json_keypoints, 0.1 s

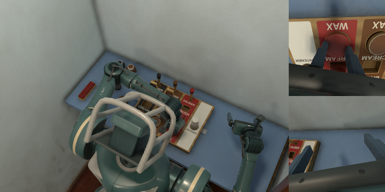R 501 -249 128, 74 40 -54, 35 -92 -19, 110. L 337 13 53, 1 0 -100, 26 97 0, 37. Base. Camera -233 -288 1369, 42 33 -84, 52 -85 -7
{"right": {"points": [412.7, -296.4, 193.1, 478.6, -189.4, 140.2, 524.1, -308.4, 115.3]}, "left": {"points": [336.4, 12.7, 173.3, 344.3, 40.6, 53.4, 329.8, -14.3, 53.1]}, "base": [0.0, 0.0, 0.000]}

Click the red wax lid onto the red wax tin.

{"right": {"points": [412.9, -296.5, 192.8, 478.8, -189.4, 139.9, 524.3, -308.4, 115.0]}, "left": {"points": [339.4, 25.6, 187.3, 350.5, 65.7, 67.5, 329.6, -13.4, 67.0]}, "base": [0.2, -0.2, 0.000]}
